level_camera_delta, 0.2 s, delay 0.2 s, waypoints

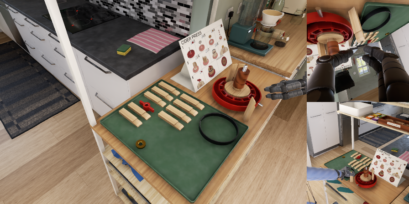R 498 544 633, -81 51 30, -49 -30 -82, 26, tips 0 -25 176, 15 24 178, -15 24 178. Base. Camera 736, -1 69 72, 100 1 0

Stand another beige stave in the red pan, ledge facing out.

R488496502480519480499t500501500i500499500m500499500 B500500500
